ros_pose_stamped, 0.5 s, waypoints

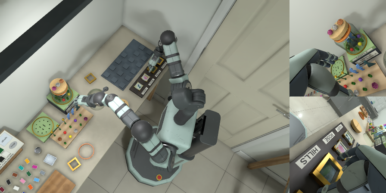R 267 -455 43, 0 0 -100, 30 95 0, 49, tips 13 -3 105, 13 81 105, 5 37 62, -8 34 55. L 561 37 266, 0 0 -100, -100 0 0, 81, tips 13 10 103, 18 -89 104, 3 -89 105, -11 -90 102. Base. Camera 278 449 1526, -1 -41 -91, -95 -28 14
right_pose: {position: {x: 0.2674, y: -0.4555, z: 0.0425}, orientation: {x: 0.154, y: 0.988, z: -0.001, w: 0.000}}
right_gripper: {position: 0.0488}
right_thumb: {thumb_x: 0.0126, thumb_y: -0.0026, thumb_z: 0.1048}
right_index: {index_x: 0.0130, index_y: 0.0811, index_z: 0.1053}
right_middle: {middle_x: 0.0054, middle_y: 0.0367, middle_z: 0.0619}
right_ring: {ring_x: -0.0083, ring_y: 0.0339, ring_z: 0.0547}
left_pose: {position: {x: 0.5615, y: 0.0365, z: 0.2662}, orientation: {x: -0.707, y: 0.707, z: 0.001, w: 0.000}}
left_gripper: {position: 0.0806}
left_thumb: {thumb_x: 0.0126, thumb_y: 0.0103, thumb_z: 0.1033}
left_index: {index_x: 0.0178, index_y: -0.0890, index_z: 0.1043}
left_middle: {middle_x: 0.0034, middle_y: -0.0895, middle_z: 0.1053}
left_ring: {ring_x: -0.0106, ring_y: -0.0901, ring_z: 0.1021}
base: {forward: 0.0000, left: 0.0000, turn_left: 0.000}

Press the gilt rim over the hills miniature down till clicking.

right_pose: {position: {x: 0.2677, y: -0.4552, z: 0.0502}, orientation: {x: 0.154, y: 0.988, z: -0.001, w: 0.000}}
right_gripper: {position: 0.0463}
right_thumb: {thumb_x: 0.0126, thumb_y: -0.0006, thumb_z: 0.1048}
right_index: {index_x: 0.0130, index_y: 0.0771, index_z: 0.1053}
right_middle: {middle_x: 0.0054, middle_y: 0.0369, middle_z: 0.0624}
left_pose: {position: {x: 0.5612, y: 0.0366, z: 0.2663}, orientation: {x: -0.707, y: 0.707, z: 0.002, w: 0.000}}
